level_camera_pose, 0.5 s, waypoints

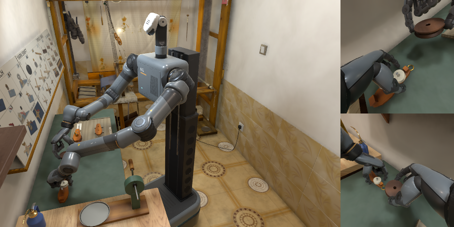R -536 758 960, 29 91 -31, -78 4 -62, 33, tips 19 12 124, 26 79 125, 6 45 64, -14 43 56. L -514 848 842, 4 97 25, 100 -3 -4, 34, tips 17 -11 123, 27 -81 125, 6 -43 74, -13 -40 66. Base. Camera 872, 1 47 88, 100 -2 0
R366689490529591469422504438033t500500500i500500500m500500500r500500500 L371712460504597525600497496034t500500500i500500500m500500500r500500500 B500500500

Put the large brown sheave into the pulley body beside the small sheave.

R366689490529591469422504438018t503520497i498482497r500499500 L372706461504597525600497496035t500501500r500500501
